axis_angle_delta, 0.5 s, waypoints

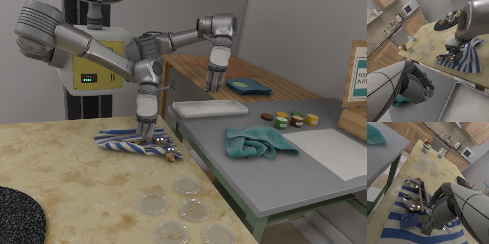R 575 54 778, 0 -1 -100, 91 -42 0, 11, tips 16 31 122, 18 70 124, 7 47 80, -11 44 71. L 540 299 934, -8 5 -100, -82 57 9, 0, tips 18 -47 133, 26 -57 136, 6 -55 134, -11 -55 131. Base. Camera 1307 -284 1245, -76 48 -44, 48 87 13

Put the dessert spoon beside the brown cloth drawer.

right position: 0.0 0.0 -0.2; rotation: 0.92 -0.27 0.29 0.2; gripper: 0.3; thumb: 0.1 0.4 0.0; index: 0.1 -0.6 0.0; middle: 0.0 0.0 0.0; ring: 0.0 0.0 0.0
left position: 0.1 0.0 0.0; rotation: -0.99 0.03 0.11 0.4; thumb: 0.0 -0.1 0.0; index: -0.1 0.2 0.0; ring: 0.0 0.0 0.0
base: 0.0 0.0 0.0
